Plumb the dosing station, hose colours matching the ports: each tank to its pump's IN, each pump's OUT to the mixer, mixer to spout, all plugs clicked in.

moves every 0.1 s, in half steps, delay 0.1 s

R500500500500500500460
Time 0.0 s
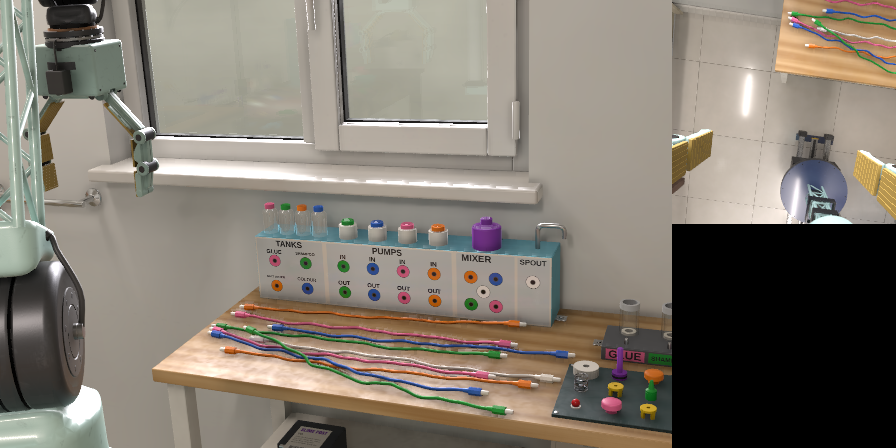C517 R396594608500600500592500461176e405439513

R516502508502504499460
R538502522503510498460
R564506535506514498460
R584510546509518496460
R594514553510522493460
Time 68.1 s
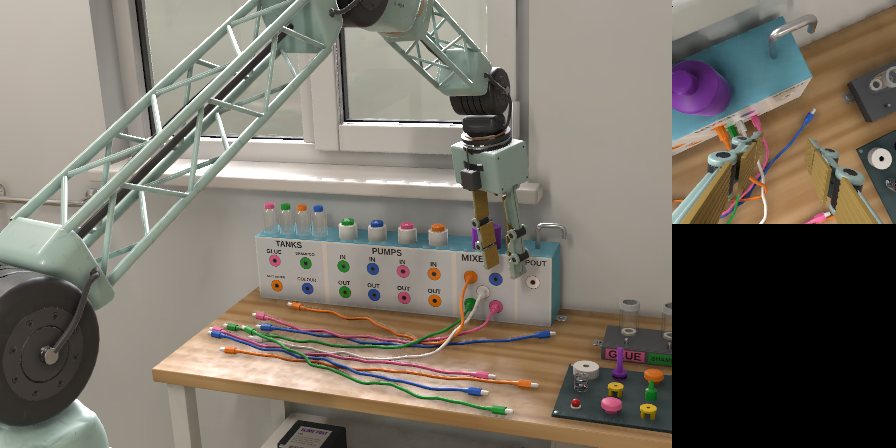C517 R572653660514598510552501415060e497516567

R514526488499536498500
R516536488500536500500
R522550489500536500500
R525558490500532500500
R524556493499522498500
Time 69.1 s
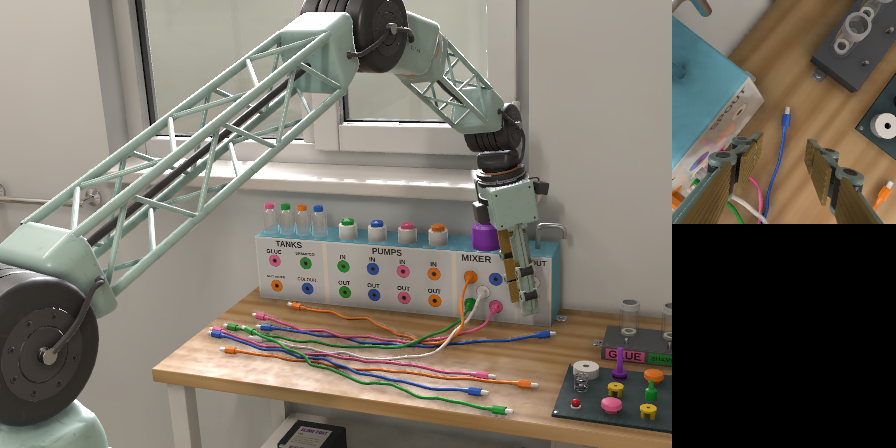C517 R580670657517599502512500401060e503532572

R506516501500500500462
R514530502
R521550502500502500500
R524554503
R522552504
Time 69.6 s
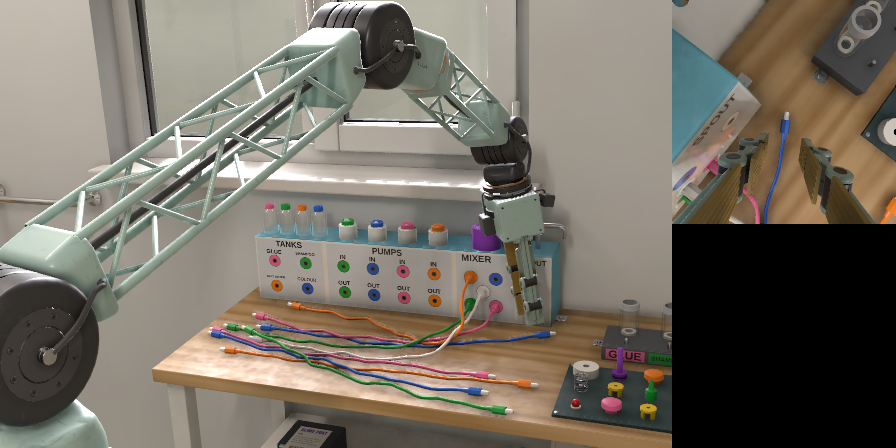C517 R584678657516599502511500401037e505538573

R518544505
R512530504
R508520501
R506510501
hold
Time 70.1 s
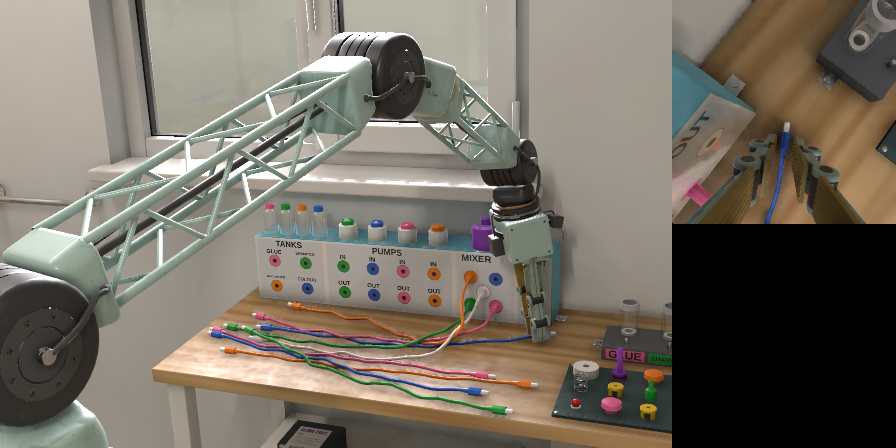C517 R587688658516599502511500401022e509549574

hold
hold
R500500500499500498478
hold
hold
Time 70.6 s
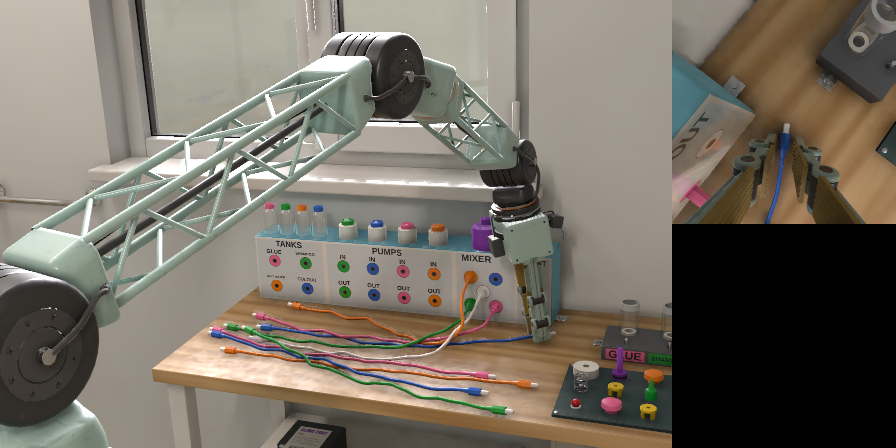C517 R588688658517598502511500401021e508549574

hold
hold
hold
R499498498
R492480496500492500500
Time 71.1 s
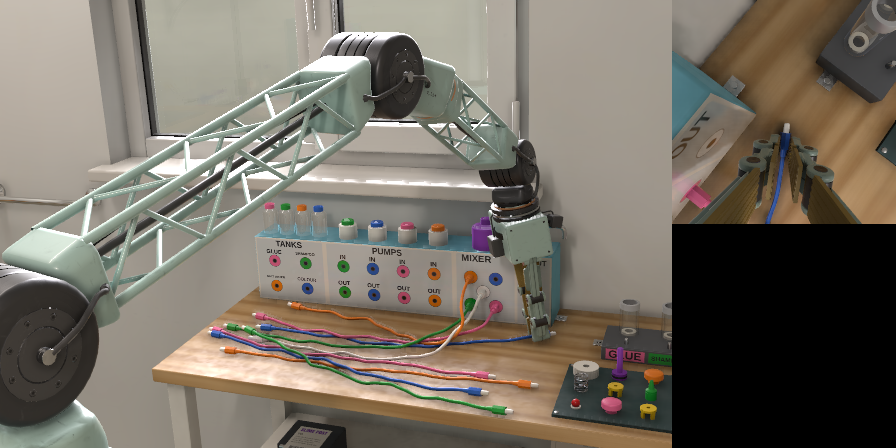C517 R588688658517598502511500401013e508549574

R483460490501484502500
R470444485501476502500
R463440482500468503500
R460442484498464501500
R462452488497464502500
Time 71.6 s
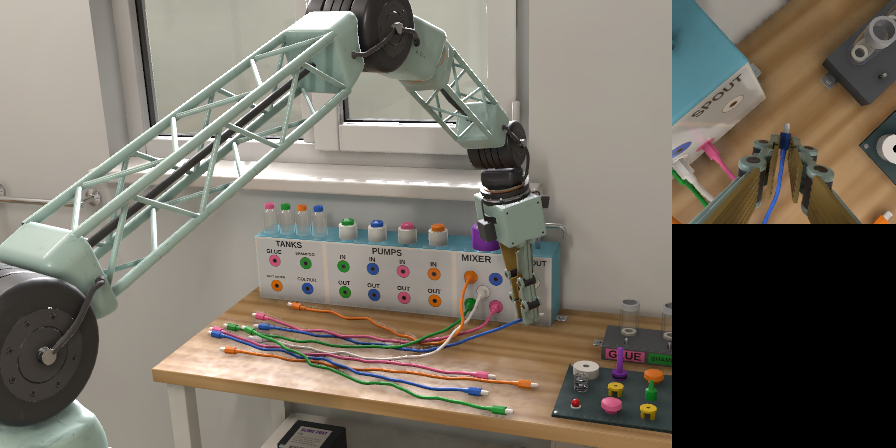C517 R581675654518598507533501405013e505532570

R464464491496464505500
R468468496498464504500
R468474500498464504500
R470478506498464501500
R475486513498464501500
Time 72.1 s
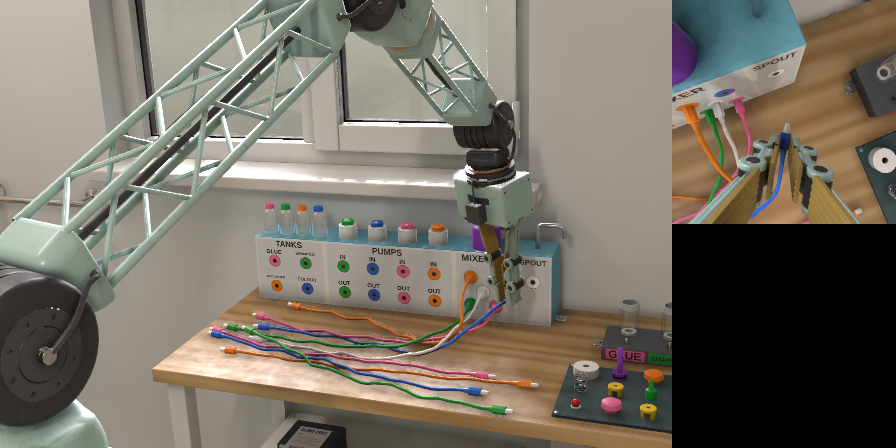C517 R571666653514598511563500422013e500517566

R477488519500462503500
R482494527500462503500
R485498535500464503500
R493504549501468502500
R500510556500472500500
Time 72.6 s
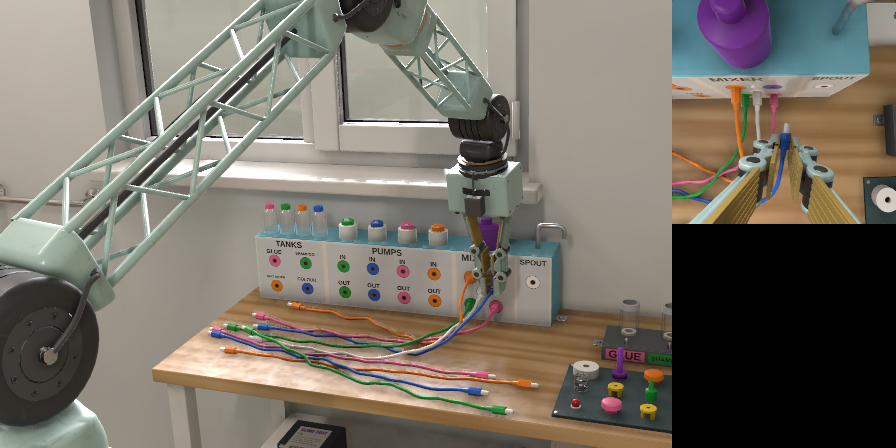C517 R566664660508599514586500449013e498518567

R505512548502480499500
R505510535
R505504518504498499500
R502502506
hold
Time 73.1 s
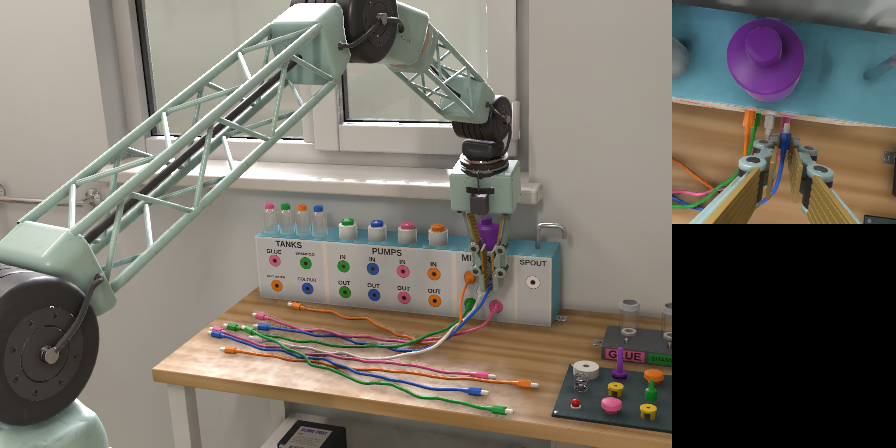C517 R567666670506599515592500460013e500529573

hold
hold
R503502508500500500500
R506502515502500499500
R508502521
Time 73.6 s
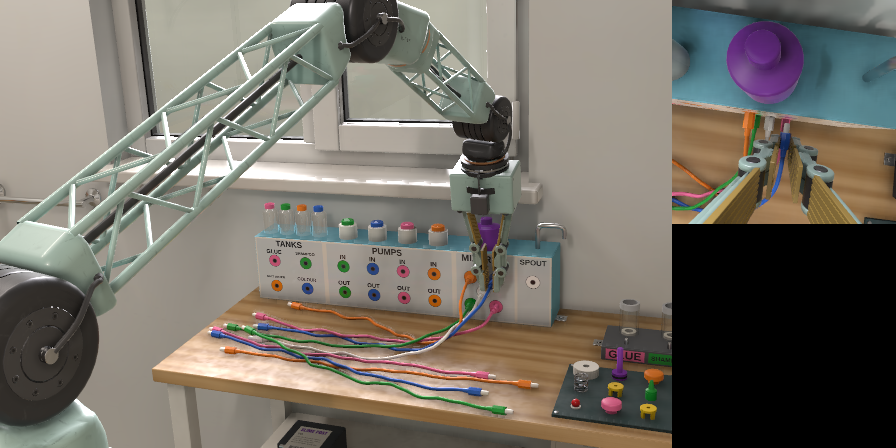C517 R567666671506599515592500460013e500529573

R508500521
R509498520
R512498524
R513496525506500498500
R514496530
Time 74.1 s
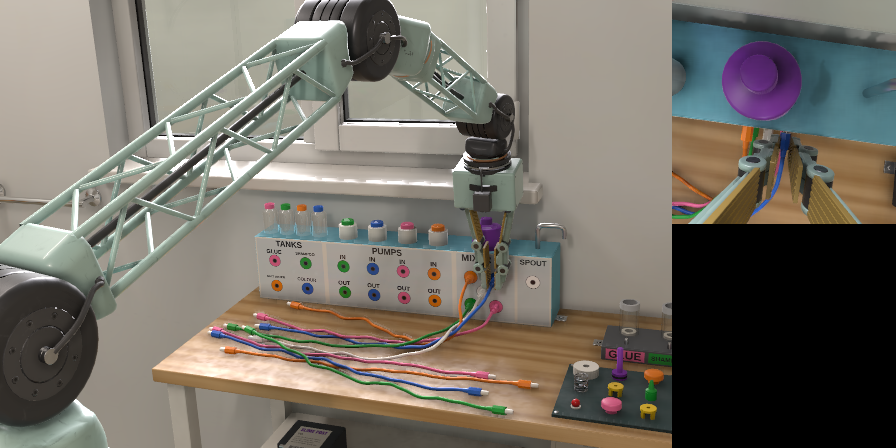C517 R569666674505599514592501460013e501536575

R514494530
hold
R512494524
R511494522
R506496508
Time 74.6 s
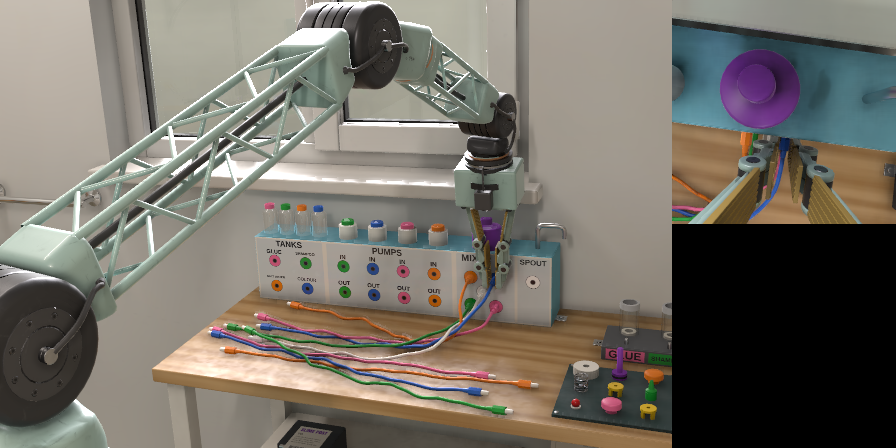C517 R569666676505599513592501460013e501538576

R498500494507500495500
R497500492
hold
hold
R497496495498500501510
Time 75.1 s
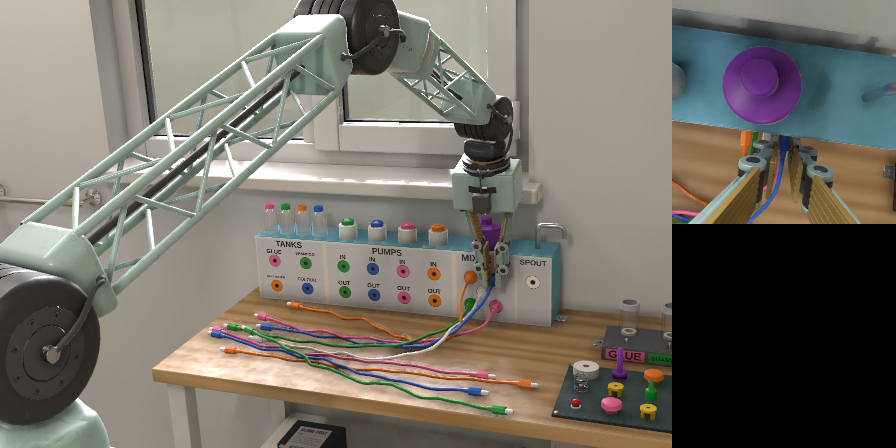C517 R569666675507598517592500460013e500533575

hold
hold
R500496497
hold
R499494498
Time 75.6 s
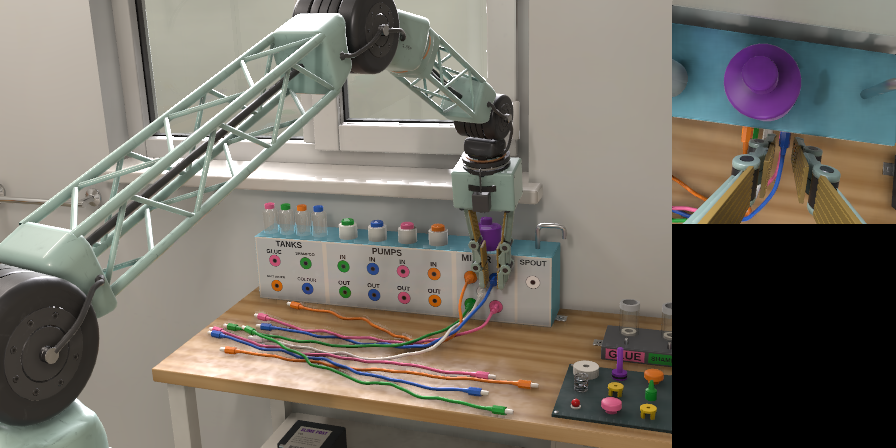C517 R569666675507598516592500460023e500533574

R491474491500498500500
R481454484500492500500
R455444481500482500500
R427452480501472502500
R405468486500466500500
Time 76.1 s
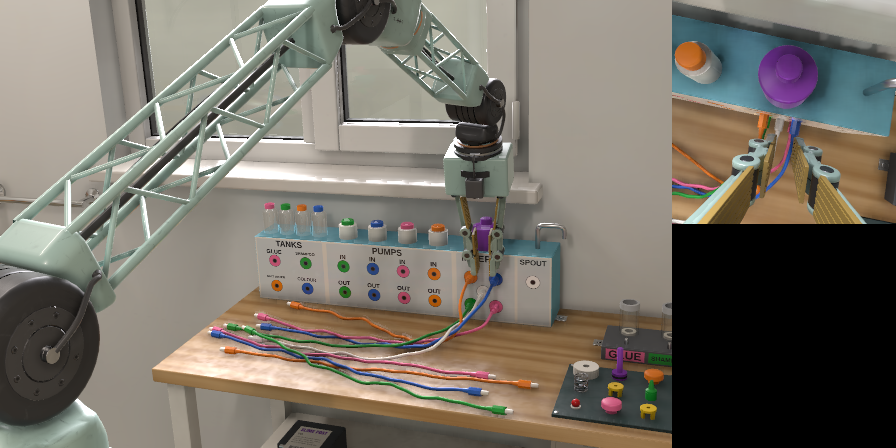C517 R562656671506598518595500470023e497522571

R398482491500466500537
R392496496500468503500
R393496495500470503500
R393498497498472504500
R390500497498474504500
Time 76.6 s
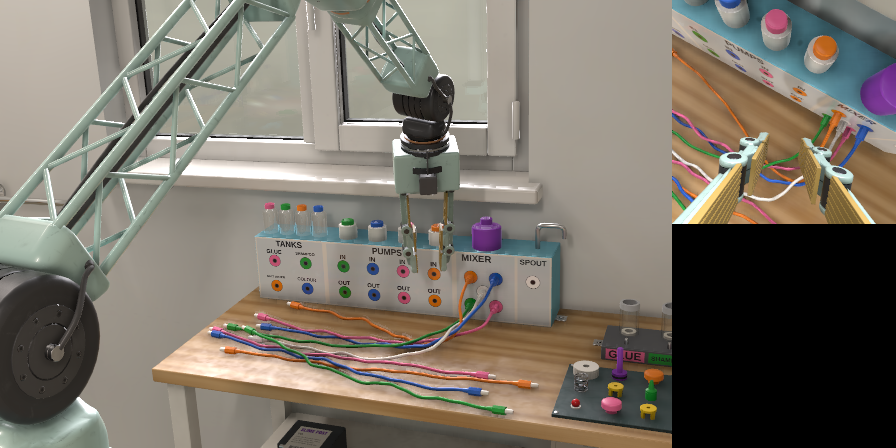C517 R533652669501598521600499499050e483504568

R391502498500474503500
R393502497500474503500
R393502497498476504500
R390504497498476504500
R394506499500474503500
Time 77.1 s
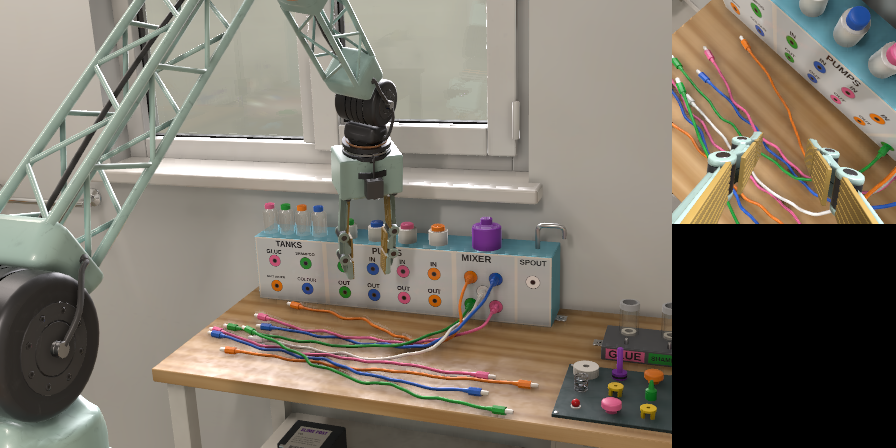C517 R503653668496598521597499523060e469495569

R394506499501474504500
R393510497501474504500
R392514500500472503500
R392520500500468503500
R398528501501466504500
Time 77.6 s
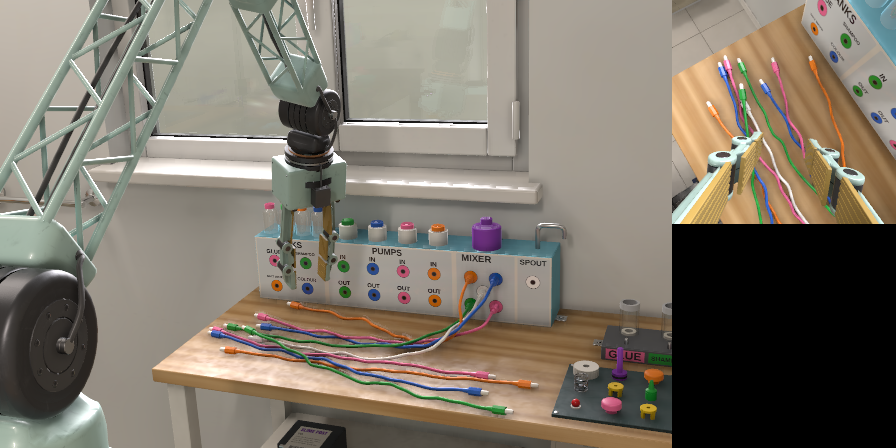C517 R474656668491598520588498547060e455490572

R410538505501466504500
R424546510501470504500
R448544510501480504500
R471536511501490504500
R490518507
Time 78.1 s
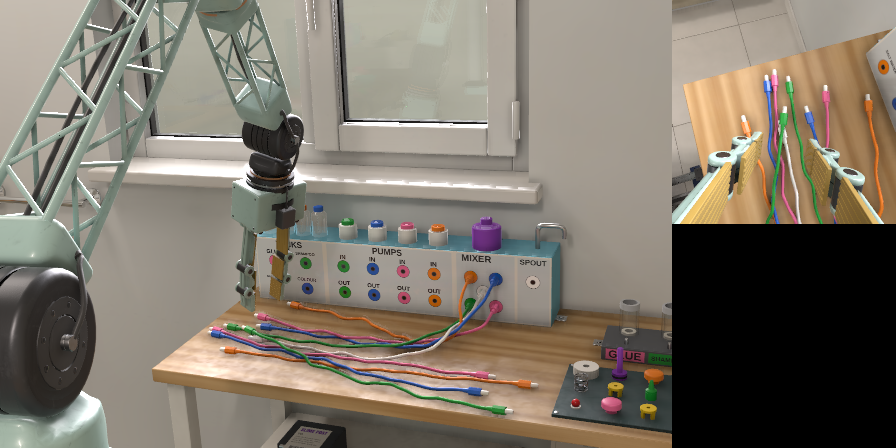C517 R454666670485597517573499568060e446495579

R497508502
hold
hold
R495514506500500500462
R488530514
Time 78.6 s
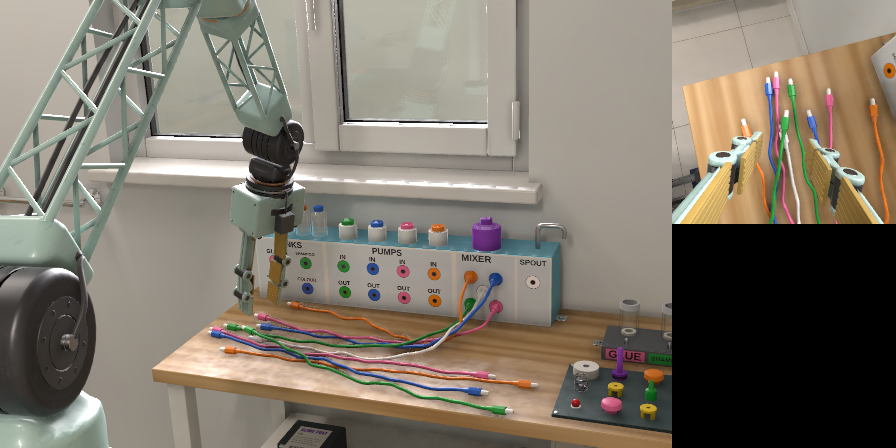C517 R453668670484597517573500568060e446497580

R479548519
R476554522
R479552522
R484544516
R491530511503500500500
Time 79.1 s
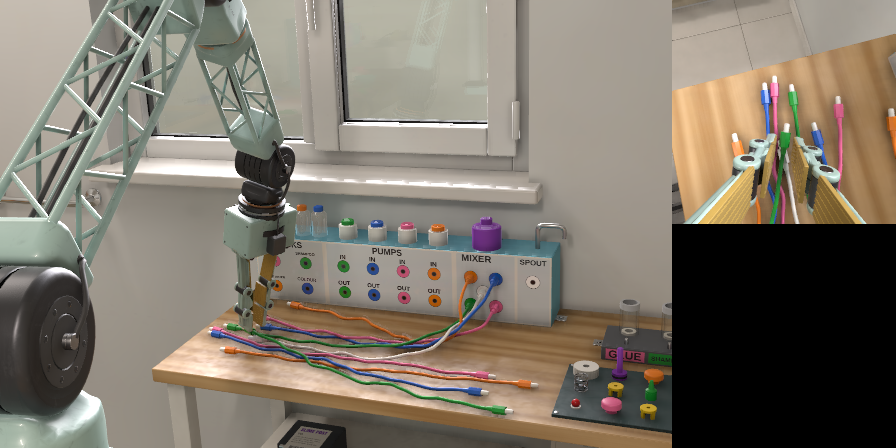C517 R447681676484597516573501569022e443507587

R493520507
R497510502
hold
R500500500
hold
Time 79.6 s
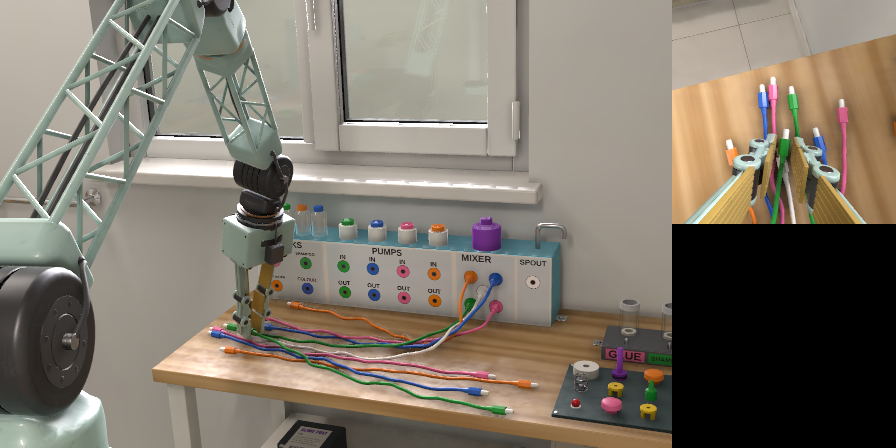C517 R446685677484597517573500569022e443511590

R500500500500500500478
hold
hold
hold
hold
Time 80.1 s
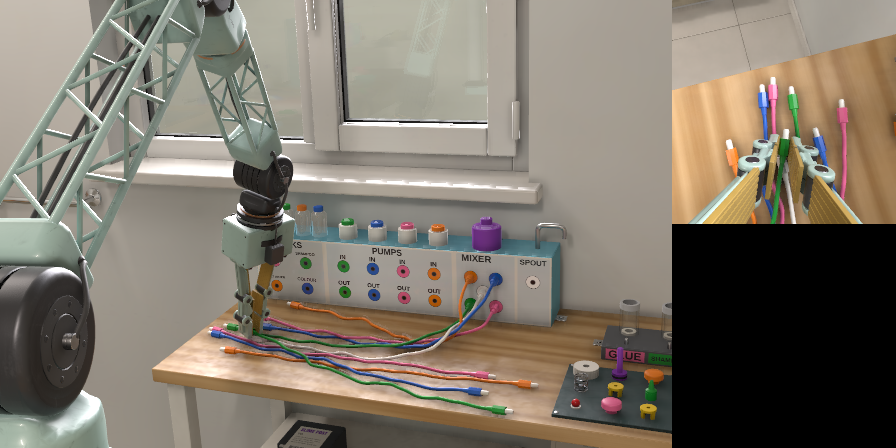C517 R446685677484597517573500569014e443511590

hold
R500496500
R499480498500498500500
R494462492500496500500
R482460471499486498500
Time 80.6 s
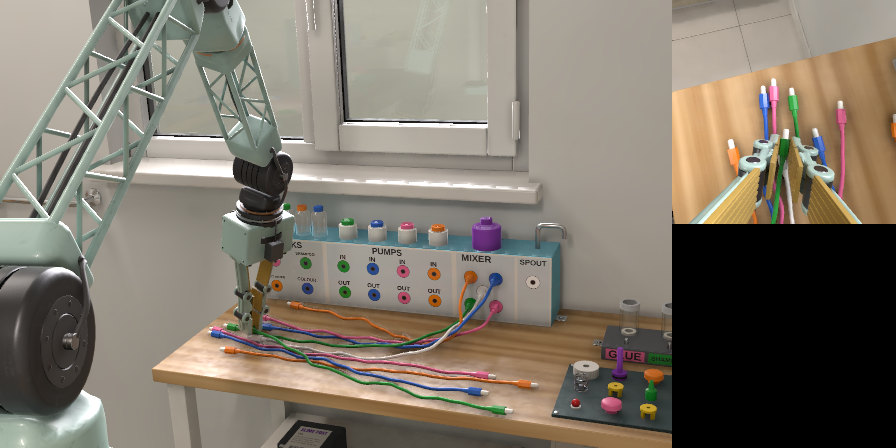C517 R446682677483597517572500569013e443510589

R468472451496472498500
R460488440495466496500
R458502437494466495500
R458510437494466495500
R460516440493468497500
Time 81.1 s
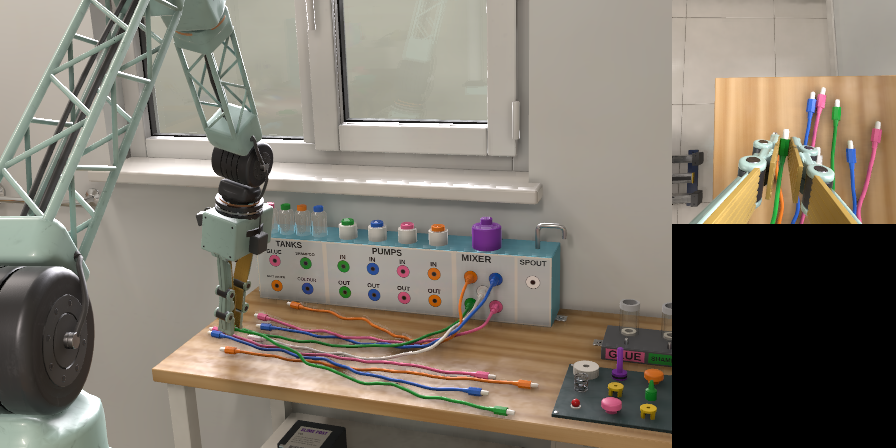C517 R436677662484598512551498586013e438500584

R470530458494474499500
R483540475496484498500
R494540487
R498528494498498501500
R499514498
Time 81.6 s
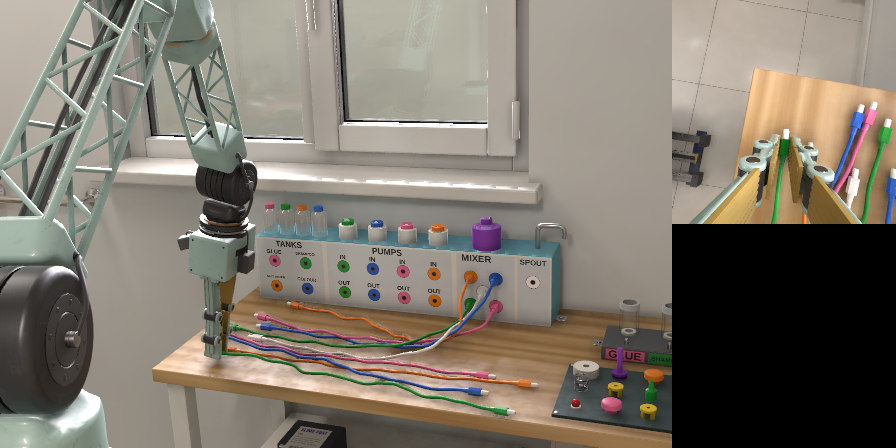C517 R431686654484599506537500593013e434502586

hold
R500500500
hold
hold
R500498500500500500510
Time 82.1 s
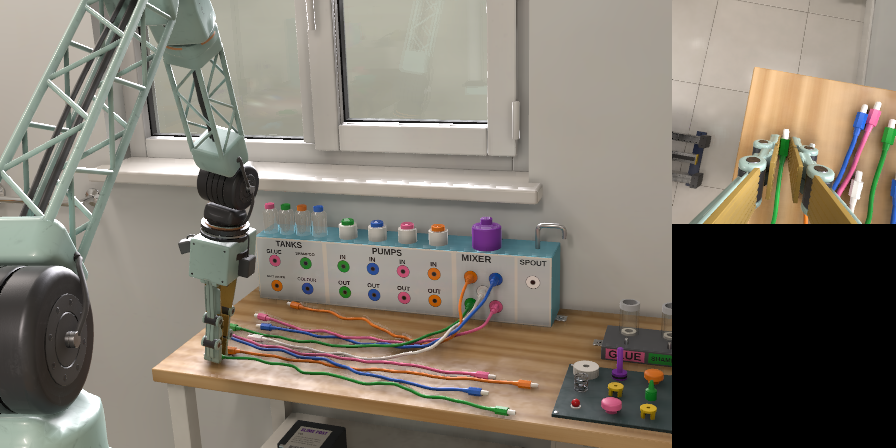C517 R431687654483598506536500593013e434504587

hold
R500498500
R500498500
R500496500
R500492500
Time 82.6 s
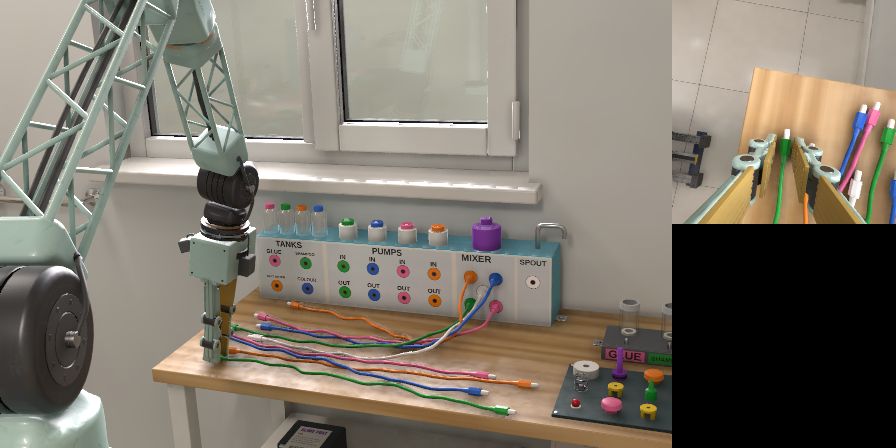C517 R431686654483598506537500593023e434503587

R503472500
R507446503
R519420509500502500500
R530408515500504500500
R548408523500506500500
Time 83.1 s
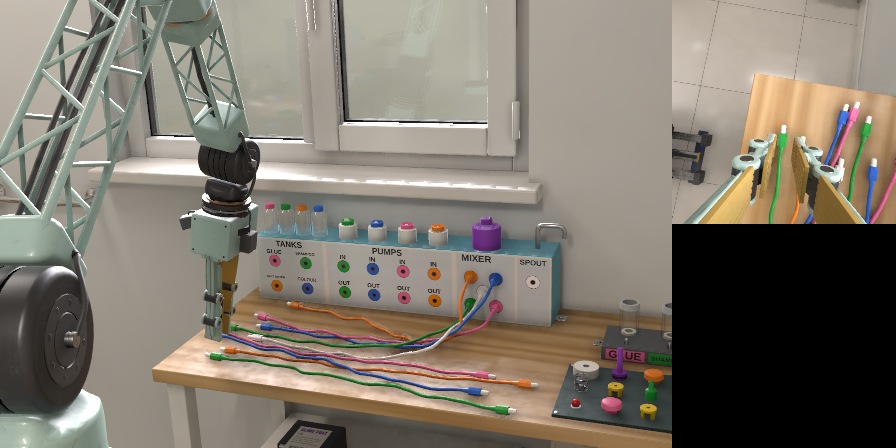C517 R433673655484598507537500593023e434496582

R562422529498508501537
R578458538498510501500
R587494544500510500500
R579532542500510500500
R563554537500510500500
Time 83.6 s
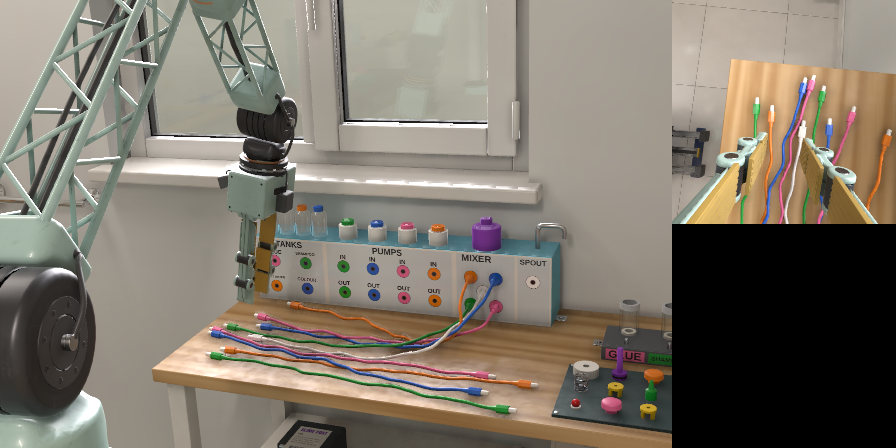C517 R453660664484598508545500589055e443492577

R532556529
R505544518
R496524508
hold
hold
